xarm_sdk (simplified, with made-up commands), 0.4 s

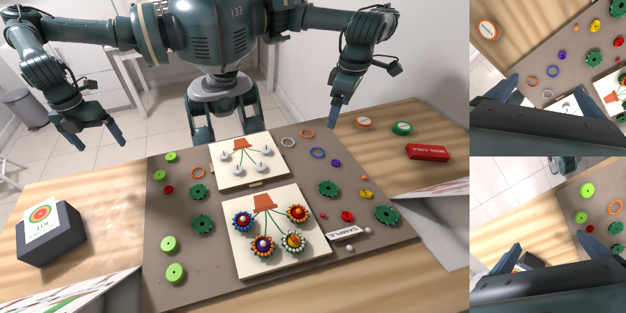R 352 -399 170, 1 4 -100, 20 98 4, 110. L 439 262 174, -1 0 -100, 67 -74 -1, 110. Base. Camera 875 -102 568, -67 9 -74, 23 97 -9
right.set_servo_cartesian([351.9, -398.8, 170.2, 177.6, 0.2, 168.5])
right.set_gripper_position(850)
left.set_servo_cartesian([438.7, 262.4, 174.4, -179.7, 0.1, 42.2])
left.set_gripper_position(850)
base.move(0.0, 0.0, 0.0)

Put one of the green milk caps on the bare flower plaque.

right.set_servo_cartesian([349.2, -407.7, 156.2, 173.5, -2.0, 151.6])
left.set_servo_cartesian([438.8, 262.3, 174.5, -179.7, 0.1, 42.2])
base.move(-0.1, 0.1, 0.0)
